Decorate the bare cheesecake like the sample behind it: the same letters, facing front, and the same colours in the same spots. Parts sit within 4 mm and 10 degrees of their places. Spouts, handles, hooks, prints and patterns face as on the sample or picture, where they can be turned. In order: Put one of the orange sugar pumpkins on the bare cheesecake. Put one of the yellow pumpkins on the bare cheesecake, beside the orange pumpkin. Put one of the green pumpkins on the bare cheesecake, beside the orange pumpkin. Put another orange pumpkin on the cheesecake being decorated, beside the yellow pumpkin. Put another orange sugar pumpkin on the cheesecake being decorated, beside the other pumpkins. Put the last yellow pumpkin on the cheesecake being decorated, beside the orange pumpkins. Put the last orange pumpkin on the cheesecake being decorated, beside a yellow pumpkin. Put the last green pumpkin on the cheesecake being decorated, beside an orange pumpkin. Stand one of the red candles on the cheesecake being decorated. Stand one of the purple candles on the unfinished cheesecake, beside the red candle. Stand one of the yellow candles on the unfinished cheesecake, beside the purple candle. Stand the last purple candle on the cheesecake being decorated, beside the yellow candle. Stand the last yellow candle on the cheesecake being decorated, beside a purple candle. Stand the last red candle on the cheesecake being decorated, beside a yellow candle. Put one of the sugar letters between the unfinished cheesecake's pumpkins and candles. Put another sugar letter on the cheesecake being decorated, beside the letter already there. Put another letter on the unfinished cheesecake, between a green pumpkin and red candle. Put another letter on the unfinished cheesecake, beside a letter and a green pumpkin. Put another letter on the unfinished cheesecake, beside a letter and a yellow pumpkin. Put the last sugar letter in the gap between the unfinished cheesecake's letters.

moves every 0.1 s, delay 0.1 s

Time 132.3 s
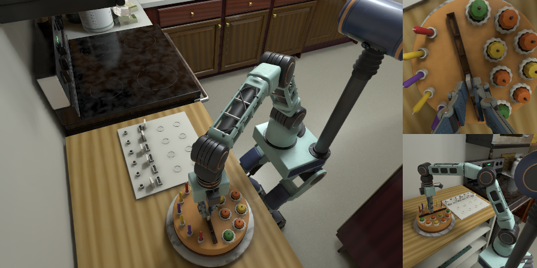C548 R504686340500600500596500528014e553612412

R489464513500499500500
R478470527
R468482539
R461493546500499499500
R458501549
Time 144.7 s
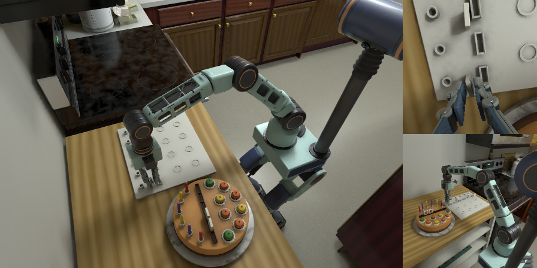C548 R455705378500600500587500549012e529624423

hold
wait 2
R500492500
R501482500
R502466499499501500500
R505454498500502500500
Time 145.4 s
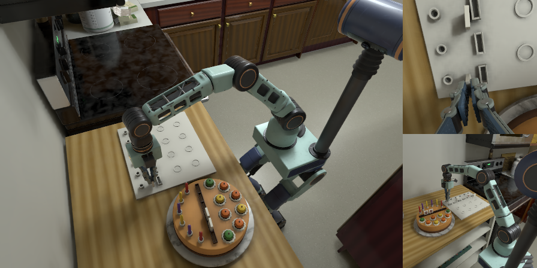C548 R455702378500600500587500549007e530623424

R512446496500504500500
R521447493500505500500
R532453490500505500500
R542462487501504499500
R552474483501504499500
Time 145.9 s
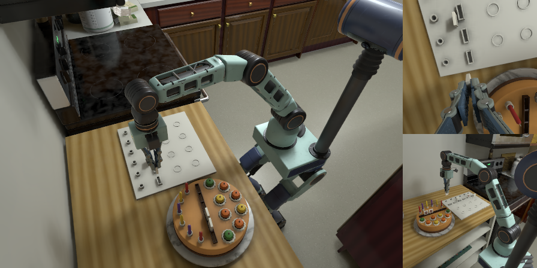C548 R464675375499600499591501542007e537617423

R555487481500505499500
R555500482500505499500
R546513485500505500500
R532527489500505500500
R520533494500505499500
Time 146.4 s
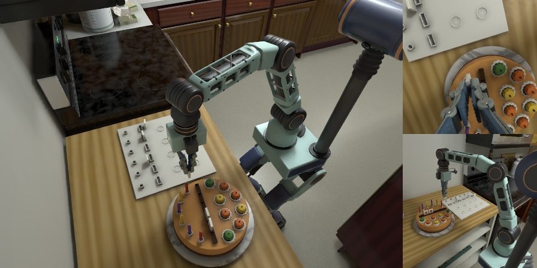C548 R491671366499600500594501534007e556606426

R509530497500504499500
R503518499500502499500
R500508500
hold
R500500500
